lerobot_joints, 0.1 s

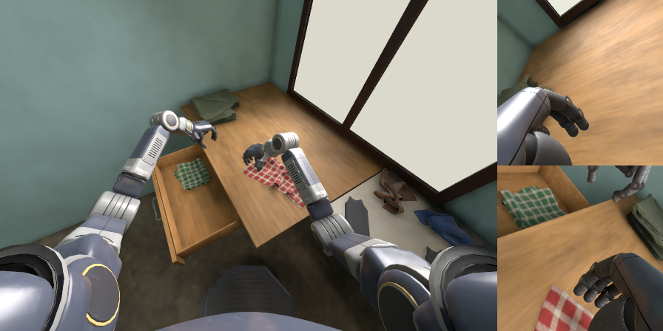R joints 6 36 -29 75 34 -73 -27, 564 -19 821, 1 1 -100, 64 77 2, 45, tips 15 17 124, 21 77 125, 4 77 125, -13 77 122, -27 79 109. L joints 32 55 -50 61 61 -61 -31, 664 183 872, 11 -8 -99, -78 61 -14, 41, tips 15 -19 124, 24 -75 125, 6 -76 125, -10 -40 66, -22 -39 60. Torso joints 553. Base. Head 0 52. Camera 109 1 1407, 61 0 -79, 0 -100 0
{"right_j1.pos": 5.7, "right_j2.pos": 36.3, "right_j3.pos": -28.7, "right_j4.pos": 75.0, "right_j5.pos": 34.2, "right_j6.pos": -72.8, "right_j7.pos": -27.3, "right_grip.pos": 47, "right_thumb_x.pos": 15.4, "right_thumb_y.pos": 16.9, "right_thumb_z.pos": 124.1, "right_index_x.pos": 20.6, "right_index_y.pos": 76.7, "right_index_z.pos": 125.2, "right_middle_x.pos": 3.8, "right_middle_y.pos": 76.9, "right_middle_z.pos": 125.1, "right_ring_x.pos": -12.5, "right_ring_y.pos": 77.0, "right_ring_z.pos": 121.7, "right_little_x.pos": -27.4, "right_little_y.pos": 79.4, "right_little_z.pos": 109.4, "left_j1.pos": 31.8, "left_j2.pos": 55.3, "left_j3.pos": -49.8, "left_j4.pos": 61.0, "left_j5.pos": 61.1, "left_j6.pos": -61.0, "left_j7.pos": -30.7, "left_grip.pos": 43, "left_thumb_x.pos": 15.0, "left_thumb_y.pos": -18.8, "left_thumb_z.pos": 124.0, "left_index_x.pos": 23.7, "left_index_y.pos": -74.7, "left_index_z.pos": 124.9, "left_middle_x.pos": 6.1, "left_middle_y.pos": -75.7, "left_middle_z.pos": 125.0, "left_ring_x.pos": -10.0, "left_ring_y.pos": -40.5, "left_ring_z.pos": 65.9, "left_little_x.pos": -21.6, "left_little_y.pos": -38.6, "left_little_z.pos": 59.6, "t1.pos": 553.2, "forward.pos": 0.0, "left.pos": 0.0, "turn_left.pos": 0.0, "pan.pos": 0.1, "tilt.pos": 51.9}

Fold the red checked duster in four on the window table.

{"right_j1.pos": 5.5, "right_j2.pos": 35.7, "right_j3.pos": -28.8, "right_j4.pos": 72.7, "right_j5.pos": 34.9, "right_j6.pos": -70.6, "right_j7.pos": -29.6, "right_grip.pos": 47, "right_thumb_x.pos": 15.3, "right_thumb_y.pos": 17.0, "right_thumb_z.pos": 124.1, "right_index_x.pos": 20.5, "right_index_y.pos": 77.3, "right_index_z.pos": 125.2, "right_middle_x.pos": 3.6, "right_middle_y.pos": 77.0, "right_middle_z.pos": 125.7, "right_ring_x.pos": -12.3, "right_ring_y.pos": 76.3, "right_ring_z.pos": 121.8, "right_little_x.pos": -27.1, "right_little_y.pos": 79.0, "right_little_z.pos": 109.3, "left_j1.pos": 31.8, "left_j2.pos": 55.3, "left_j3.pos": -49.8, "left_j4.pos": 61.0, "left_j5.pos": 61.1, "left_j6.pos": -61.0, "left_j7.pos": -30.7, "left_grip.pos": 43, "left_thumb_x.pos": 14.8, "left_thumb_y.pos": -18.9, "left_thumb_z.pos": 124.0, "left_index_x.pos": 23.7, "left_index_y.pos": -74.6, "left_index_z.pos": 124.9, "left_middle_x.pos": 5.9, "left_middle_y.pos": -76.2, "left_middle_z.pos": 124.5, "left_ring_x.pos": -10.0, "left_ring_y.pos": -40.5, "left_ring_z.pos": 65.9, "left_little_x.pos": -21.4, "left_little_y.pos": -38.6, "left_little_z.pos": 59.6, "t1.pos": 553.1, "forward.pos": 0.0, "left.pos": 0.0, "turn_left.pos": 0.0, "pan.pos": 0.1, "tilt.pos": 51.9}
